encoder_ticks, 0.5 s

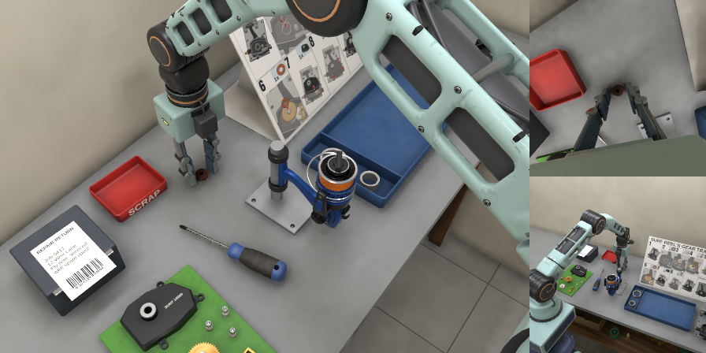R joints 9 65 6 69 -8 46 5, 645 -57 23, 0 0 -100, -10 -100 0, 36. Torso joints 443. Base. Camera 138 285 746, 44 -44 -78, -72 -69 -2
2149,2788,2119,2831,1962,2575,2100,36,443,0,0,2048

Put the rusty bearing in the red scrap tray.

2149,2788,2119,2831,1962,2575,2100,0,443,0,0,2048
